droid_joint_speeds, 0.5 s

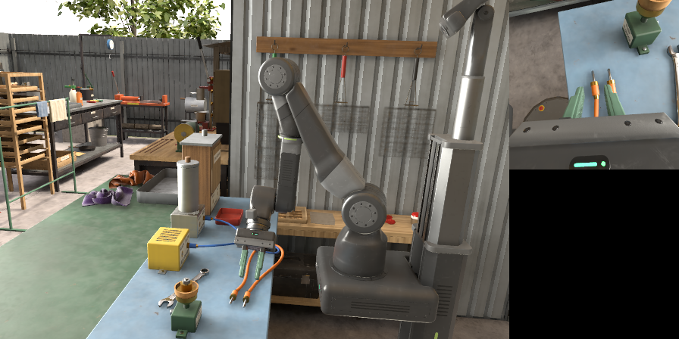R joints 13 44 134 -98 -42 4, 368 91 67, 9 66 -75, 99 -14 0, 32. Torso joints 488. Base. Camera 286 1050 618, 8 -96 -26, -100 -9 3

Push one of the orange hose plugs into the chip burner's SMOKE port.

[-0.23, 0.17, -0.06, 0.22, 0.15, -0.16, 0.74, 0.000, 0.000, 0.000, 0.000]
